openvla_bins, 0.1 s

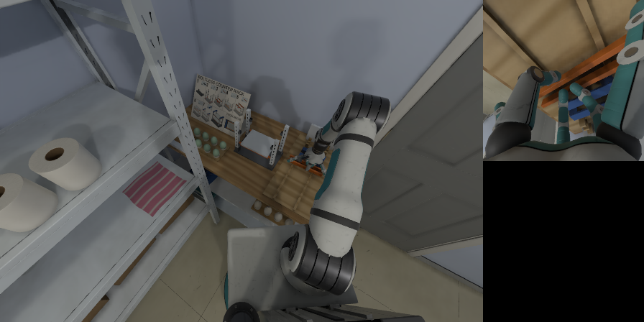R 388 31 1064, 0 57 82, 53 -69 48, 24, tips 0 -20 146, 113 -36 129, 12 16 146, -12 16 146, -113 -36 129. Base. Camera 952, 0 -57 -82

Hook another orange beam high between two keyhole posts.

128 131 132 128 128 128 38 128 128 128 128 128 128 128 128 128 128 128 128 128 128 128 128 128 128
